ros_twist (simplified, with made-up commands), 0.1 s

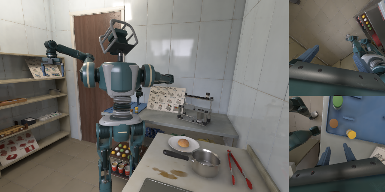R 341 -206 136, 0 -1 -100, 99 -17 0, 41. L 154 472 425, 0 0 -100, 0 -100 0, 110. Base. Camera -1030 91 519, 94 -25 -22, -25 -97 3

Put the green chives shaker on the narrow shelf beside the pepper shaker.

right_twist: {linear: {x: 0.092, y: 0.198, z: -0.061}, angular: {x: 0.05, y: -0.02, z: 0.68}}
right_gripper: {position: 0.041}
left_twist: {linear: {x: 0.000, y: 0.000, z: 0.000}, angular: {x: 0.00, y: 0.00, z: 0.00}}
left_gripper: {position: 0.110}
cmd_vel: {linear: {x: 0.000, y: 0.000}, angular: {z: 0.00}}
